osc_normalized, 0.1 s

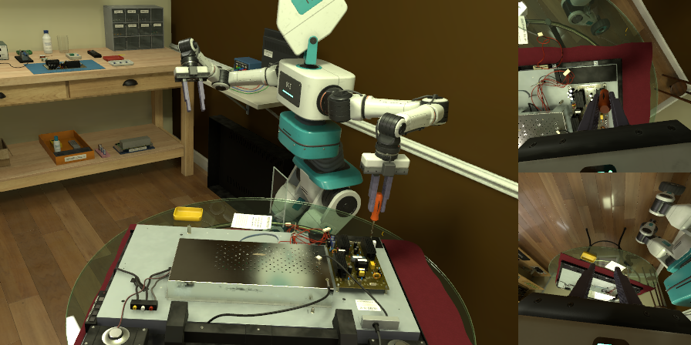R 480 -134 307, 0 58 -82, -100 -1 0, 46. L 106 609 212, 0 0 -100, -96 28 0, 23. Base. Camera 923 1664 888, -34 -84 -42, -94 35 6

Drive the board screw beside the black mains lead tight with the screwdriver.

[0.000, 0.000, 0.000, 0.000, 0.000, 0.000, 0.29, 0.000, 0.000, 0.000, 0.000, 0.003, -0.032, 1.00, 0.000, 0.000, 0.000]
